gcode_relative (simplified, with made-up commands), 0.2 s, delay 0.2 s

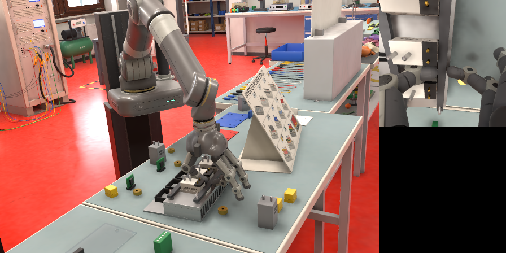R 694 -6 55, -4 5 -100, 76 65 1, 14, tips 0 -21 157, 30 96 176, 0 16 160, -30 95 176. Base. Camera 1642 -448 606, -87 36 -34, 41 91 -8

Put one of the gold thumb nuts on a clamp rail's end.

G91 G1 X0.0 Y0.0 Z0.0 A0.0 B0.0 C0.0 S20.0
M100 (thumb) 0.0 1.2 1.0
M100 (index) 0.0 7.2 -5.2
M100 (ring) 0.0 4.1 -3.4
